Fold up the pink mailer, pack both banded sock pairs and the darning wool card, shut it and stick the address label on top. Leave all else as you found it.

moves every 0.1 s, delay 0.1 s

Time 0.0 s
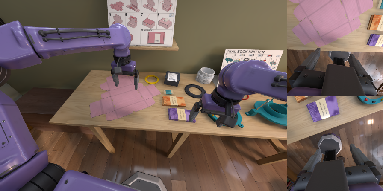C544 R561590304500600500598500478094e616530240 L478582349500600500598500478094e416521292

hold
R500498500 L500498500
R500493500e500493500 L500493500e500493500
R500486500e500486500 L500486500e500486500
R500478500e500478500 L500477500e500478500
R500471499e499473499 L500470500e501473499
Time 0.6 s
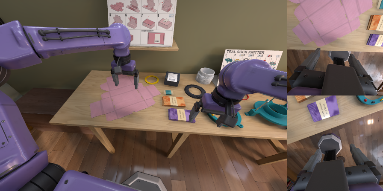C544 R561590304500600500598500478094e616530240 L478581349500600500598500478094e416521292

R500467499e499470499 L500467500e501471498
R500468500e499470499 L500468499e501471499
R500470500e499471500 L500470499e500471499
R500471500e500472500 L500472500e500472500
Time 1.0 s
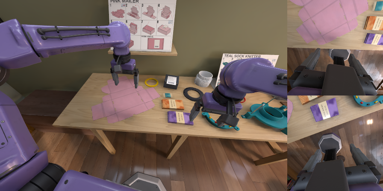C544 R561589304500600500598500478094e615530240 L478580350500600500598500478094e417521292

R500472500e500472500 L500472500e500472500
R500472500e500472500 L500472500e500472500
R500472500e500472500 L500472500e500472500
R500473500e500472500 L500473500e500472500
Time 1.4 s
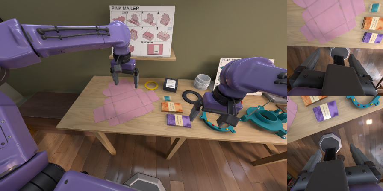C544 R561589304500600500598500478094e615530240 L478580349500600500598500478094e417521292

R500473500e500472500 L500473500e500472500
R500473500e500472500 L500473500e500472500
R500472500e500472500 L500473500e500472500
R500474500e501473501 L500474500e499473501
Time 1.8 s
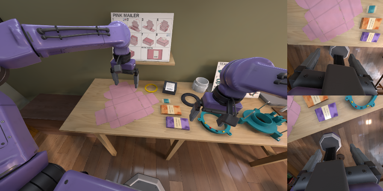C544 R561589304500600500598500478094e615530240 L478580350500600500598500478094e417521292

R500478500e502475502 L500479500e498474502
R500486500e502483502 L500486500
hold
L500497500
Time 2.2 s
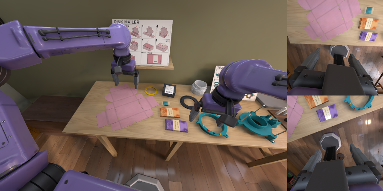C544 R561590304500600500598500478094e616530240 L478581350500600500598500478094e417521293

hold
hold
hold
hold
R501503500500500500489 L501503498500500500491
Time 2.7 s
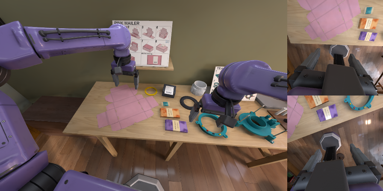C544 R561590304500600500598500478094e616531240 L478582350500600500598500478094e416521293

R505520502500499501500 L505519490500499499500
R510539504500497502490 L509538479500498499487
R514554505500496502500 L513553471500497498500e493506503
R516561506501496502489 L515559468500497498491e495507506
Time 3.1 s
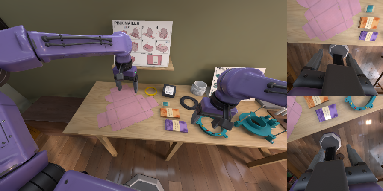C544 R563597305499600500598501480073e618533241 L480589346501600500598499480077e416522293

R516563506501496502500e517533508 L516561466499496498500e498508509
R516564506501496503489e516534508 L515562466499497498491e503508511
R516564506501496503500e514533508 L515562465499497498500e508507512
R517564506501496503489e512532508 L515562466500497497491e513507514
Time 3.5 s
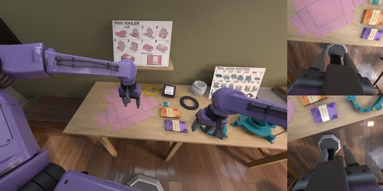C544 R568618307496600500599504484051e622542244 L485608335502600500599498483059e415524295

R517564506501496502500e510530508 L515562465500496497500e518507515
R516561506501496502500e507528508 L515562465500496497491e524508517
R512545504 L515562465499496497500e530509519
L515559467e535509519
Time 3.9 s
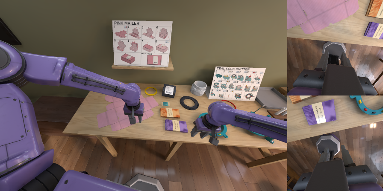C544 R573638309494600500599506489040e626552247 L490628325505600500599495488041e421526300

L511542476500498498500
L506523486
hold
hold
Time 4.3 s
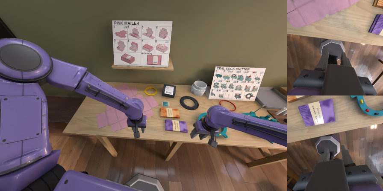C544 R574642309493600501599507490040e626555248 L493641317506600500599494490041e430528304

hold
hold
R500500500 L500500500 B500500501
B504500507
B510500520
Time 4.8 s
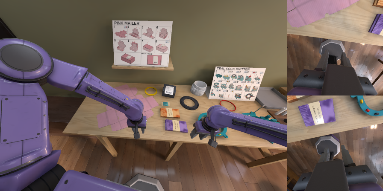C544 R574642309493600501599507490040e626555248 L493642317507600500599493490041e430528305

L499501501 B517501535
R499501503 L499502503499500500500 B523501548
R498501503 L498501502 B529501558
R498500502500499500500 B533502566
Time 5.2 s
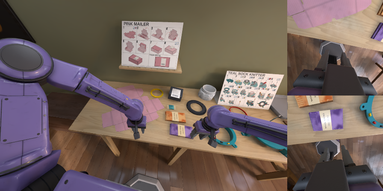C544 R574642309493600501599507490040e626555248 L493642317507600500599493490041e430528305

B535502573
B536503574
B536503574
L499500500 B534502570
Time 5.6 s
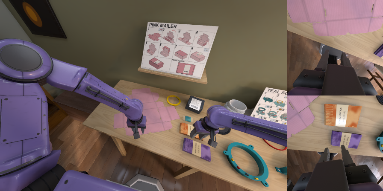C544 R574642309493600501599507490040e626555248 L492642317507600499599493490041e430528305

B531502562
B527502554
B522501543
B515501528
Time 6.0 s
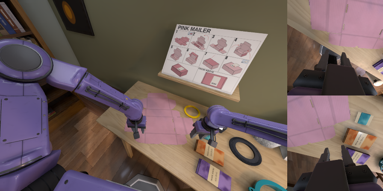C545 R574642309493600501599507490040e626555248 L493642317507600499599493490041e430528304

R501500498 L501499499 B507501515
R502499497500501500500 L502499498
hold
R501499498
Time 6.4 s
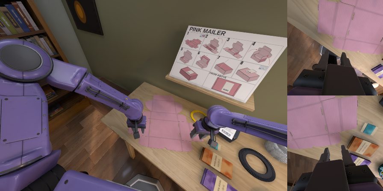C545 R574642309493600501599507490040e626555247 L493642317507600499599493490041e430528304

R500500500500500500500
hold
hold
hold
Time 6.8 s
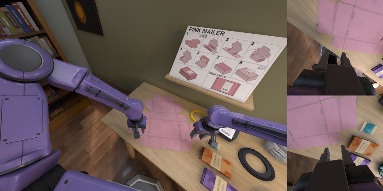C544 R574642309493600501599507490040e626555247 L493642317507600499599493490041e431528304

R501503499 L501502499 B500500500
R503518499 L502518499
R505535498 L504536499500501500500
R506549497500501500500 L506549499e533522519
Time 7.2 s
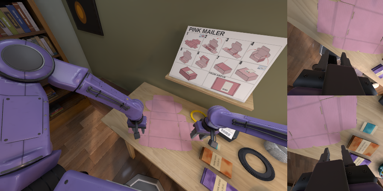C544 R574643309493600501599507490040e626555248 L493643317507600499599493490041e432529306

R506555497 L506555499e536527520
R505556498 L504556498e536530519
R502553498 L502553498e535529516
R501538499 L501538499
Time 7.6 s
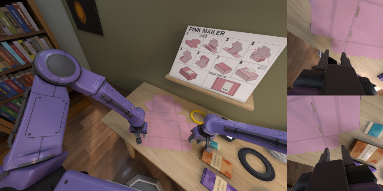C544 R576659308493600500599507489040e625561253 L495659317506600499599494489041e442536311

hold
R500508500
hold
hold
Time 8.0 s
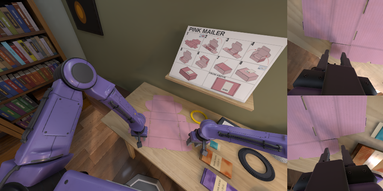C544 R576669308493600501599507489040e625564256 L495669316507600499599493489041e449542314

hold
hold
L500501500e482511507
Le466523512
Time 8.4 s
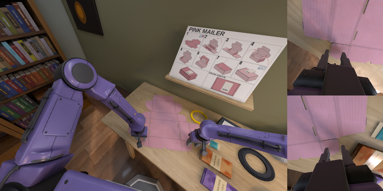C544 R576669308493600501599507489040e625565256 L495669317507600499599493489041e449542314

Le452536516
Le448542514
L499500501e448548511
Re501503499 L500500501e451552506
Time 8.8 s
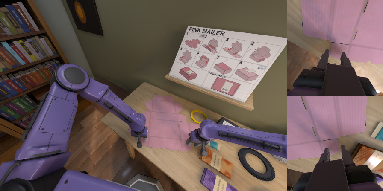C544 R576669308493600501599507489040e625564256 L495669316507600499599493489041e437551318

Le456554502
Le458556497
Re501501498 Le464556493
Le469555490
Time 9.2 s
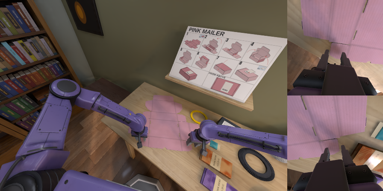C544 R576670308493600501599507489040e625565256 L495670316507600499599493489041e422568320

Le473554487
Le477554484
Le481553482
Le485551480
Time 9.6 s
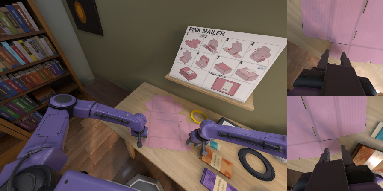C544 R576669308493600501599507489040e625565256 L495669316507600499599493489041e413585316

Le489552477
Le492550475
Le495538480
hold
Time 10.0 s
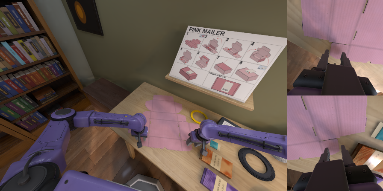C544 R576669308493600501599507489040e625565256 L495669316507600499599493489041e409602309

hold
hold
hold
hold
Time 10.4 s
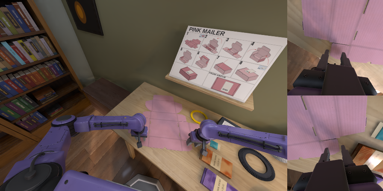C544 R576669308493600501599507489040e625565256 L495669317507600499599493489041e408607306

R499500500e504508495
Re507521490
Re510528485
Re510533481 Le500500500
Re508534481
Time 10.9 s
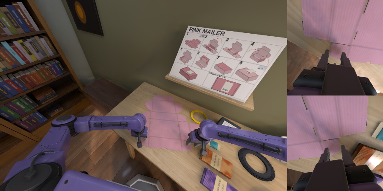C544 R576669308493600501599507489040e627570254 L495669317507600499599493489041e409607306

Re506535482
Re504532484
Re503530484
Re501530485
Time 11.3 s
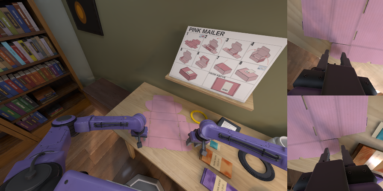C544 R576669308493600501599507489040e629581248 L495670317507600499599493489041e408607306

Re500528486
Re499527486
R501500500e497527488
Re496528487
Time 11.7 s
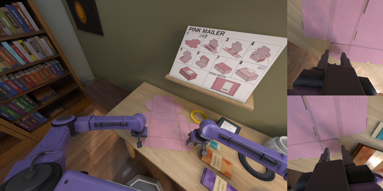C544 R576669308493600501599507489040e629590244 L495669317507600499599493489041e408607306

Re495529487
Re493530487
Re492530487
Re490531487
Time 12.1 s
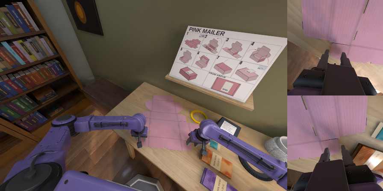C544 R576669308493600501599507489040e627599240 L495669317507600499599493489041e408607306

hold
hold
Re497507497
hold
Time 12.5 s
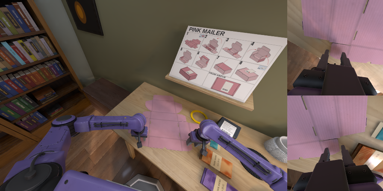C544 R576669308493600501599507489040e625606237 L495669317507600499599493489041e408607306

hold
hold
hold
R499508500 L500508500
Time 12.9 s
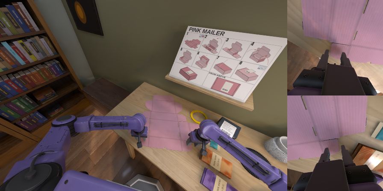C544 R576669308493600501599507489040e625607236 L495669317507600499599493489041e408607306

R497516500e500500504 L501515501
R497520500 L501519501
R498518501 L501517500
L501512500
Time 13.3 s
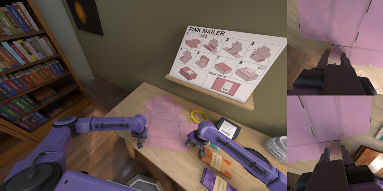C544 R576673308493600501599507489040e624607237 L495673317507600499599493489041e409608306

R500506500
hold
L500503500500501499500
hold
hold
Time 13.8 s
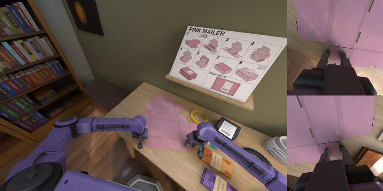C544 R576675308494600501599506489040e624608238 L496675317506600500599493489041e410609306

hold
R497502500 L503502500
R494502500 L506502499e504505499
R493501501 L507502499
R491501500 L506501500
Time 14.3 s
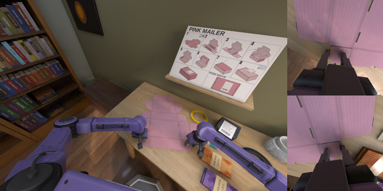C544 R576675308494600501599506489040e624608238 L496675317506600500599494489042e410609306

R487501498500502502500 L498501503500502499500
R480500495500504502500 L489500506500504499500
R469500491500507502500 L479500510500507499500
R460500489500509502500e491512506 L472500512500509498500e476492489
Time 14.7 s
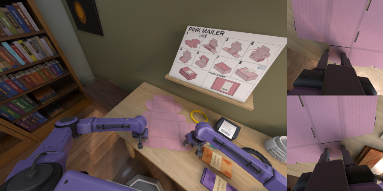C544 R573675308494600501599506487041e623608239 L495675318506600499599494487041e409610306

R455500487500510502500e489515507 L467500513500510499500e473491487
R452500486500511502500e487516509 L466500514500511499500e473490486
R451500486500511502500e486516512 L466500515500511499500e474489487
R453500487500511502500e485516513 L468500515500511499500e476489487
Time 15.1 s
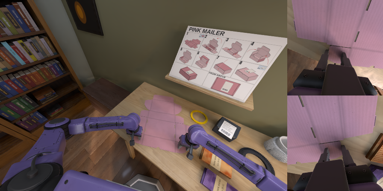C544 R562675304494600502597506477041e621612241 L485675322506600499597494477042e402607302

R457500490500510502500e485516512 L471500513499510499500
R463500491500508502500 L477500510499508499500
R474501495 L486501506
R483501497 L495501502500503499500
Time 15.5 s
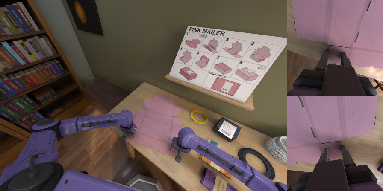C544 R549675300495600502594506466041e616617245 L475675326506600498594494467042e395603299

R490500499 L500500500
R492498500 L502498499
R493495500 L502495499
R494491501 L504491498
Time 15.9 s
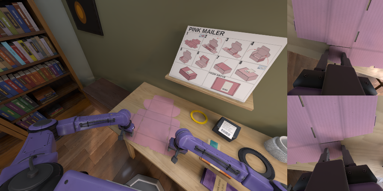C544 R546675299495600502593506464041e615618246 L473675327505600498593494464042e394602298

R495488501 L505488497
R494487501 L507487496
R493486502 L508487496
R492486502 L508487496
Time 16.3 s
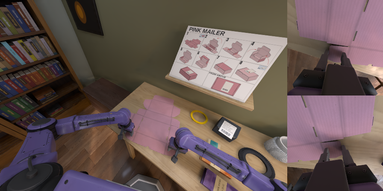C544 R546672299495600502593506464041e615617247 L473672327505600498593495464042e393601299

R491487503e497501505 L509487496
R491488503 L509488496499500497500
R497492501502500504500 L504493498498500495500
R503499498503500507500 L497499501497500492500
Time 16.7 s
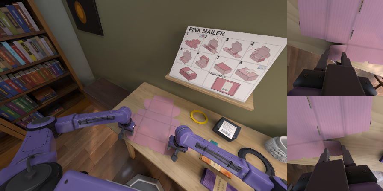C544 R544668300495600502593506464041e615616250 L475668327505600498593495464042e394600300

R509513496504500510500 L492513503496501490500e485502484
R511523495504500511500 L489523504496500489500
R510521496504500508500 L491522503497500492500
R506513498502500505500 L494514502
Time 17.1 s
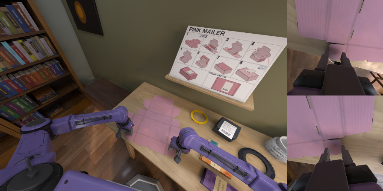C544 R546670299486599505592515465040e618615243 L473670327514599495592485464041e390600296

hold
hold
R500501500
hold
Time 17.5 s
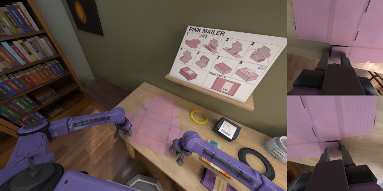C544 R547674299482598507592519465040e620615239 L472674328518598493592481465041e389600294

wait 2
R499501501501500501500 L501501500500500499500
R498501502501500502500 L503501499499500498500
R495501503 L506501499
R493500504e495506503 L508499498
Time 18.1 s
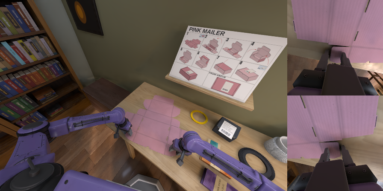C544 R547674299481598507591521465040e620615239 L472674327519598493591480465041e389600294

R492494504e495505505 L508494497
R493488503e497502506 L508488497
R491482503501500502500e499499505 L509482496499500498500
R489480504502500504500e500498504 L511480495499500495500
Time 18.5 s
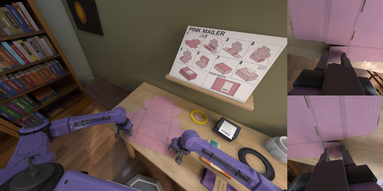C544 R545672300481598507591520465041e619616240 L474672327519598493592480465042e390600295

R486479505502500506500e500499504 L514480494498500494500
R483480506503500507500 L517481493497500493500
R481481507503500509500 L519481493496500491500
R479481508504500511500 L521481492496500489500
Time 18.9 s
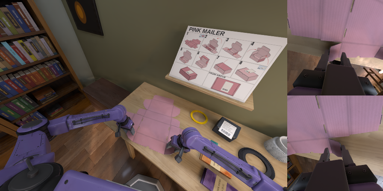C544 R541666301476597509590526465040e619615241 L478665325524597491590474466041e389599295

R477483508504500512500 L522483491496500488500
R476486509505500512500e495506499 L523486491496500488500
R475491509504500511500e492510500 L525491491496500489500e504507500
R474495510504500510495e490512502 L526495491496500490495e506510501
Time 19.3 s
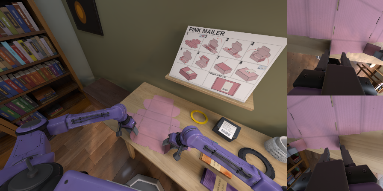C544 R534661304464592514586538467040e618616242 L485660323536592487586462467041e389598295

R475502510503500508500e488514504 L526502490497500492500e509513503
R476507509503500506494 L524507491498500494494e511513504
R479513508 L521512491e512514504
R481516507501500502495 L518517492499500498495
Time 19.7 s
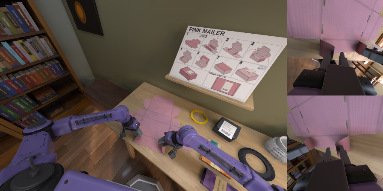C544 R526661307457589517583546468030e614620243 L493661320544589484583454468030e392602296

R485519506 L515520493
R488520504500500500500 L512521495500500500500
R492521503 L509520497
R494519502 L506518498
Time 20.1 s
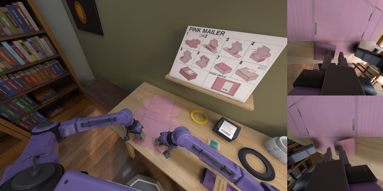C544 R522667309456588517582547469025e610624245 L498667318544588483582453469025e395606297

R496516502 L504516498
R497513501e494506497 L502513499
L502508499
hold
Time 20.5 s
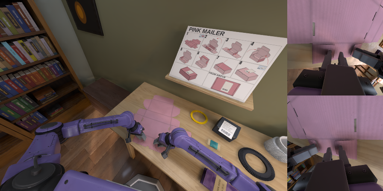C544 R520671310456588517582547469025e608626246 L499671318544588484582453468025e397608298

hold
R499504500499500501505 L501504500499500500506
R501494499 L499494500e498501498
R506483497499500499512 L493483502499500501511
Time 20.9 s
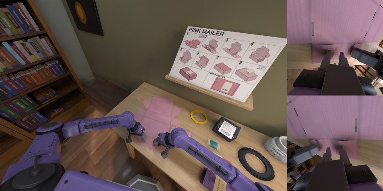C544 R520671310456588517582547469028e607626246 L499671318544588484582453468029e397608298

R513472495498500496500 L487473505501500504500
R519467493497500493500e513483508 L481467508503500507500
R528473489496500489500e514480507 L472474511505500511500
R534481487494500485500e514480507 L466481513505500514500
